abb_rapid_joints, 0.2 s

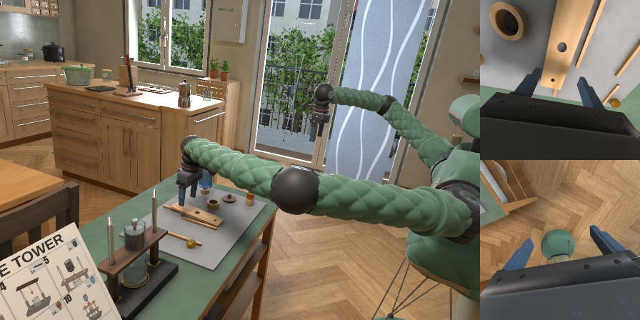R joints 115 49 -94 115 -69 97 -113, 658 -186 260, 0 0 -100, 0 -100 0, 110. L joints 107 47 -112 77 101 -80 35, 932 429 76, 6 2 -100, -13 99 1, 72. Torso joints 452. Base. Camera 245 1307 660, 45 -82 -35, -86 -51 10
T_ROB_R: MoveAbsJ [115.2,48.9,-93.8,114.8,-69.0,96.7,-113.4], vmax, fine, tool0;
T_ROB_R: g_MoveTo 110.0;
T_ROB_L: MoveAbsJ [106.8,47.4,-112.0,77.1,100.6,-80.5,34.9], vmax, fine, tool0;
T_ROB_L: g_MoveTo 72.5;
Set_torso [452.4];
Set_base [0.0,0.0,0.0];

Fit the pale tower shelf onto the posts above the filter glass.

T_ROB_L: MoveAbsJ [106.1,46.8,-111.5,77.0,100.2,-79.8,32.5], vmax, fine, tool0;
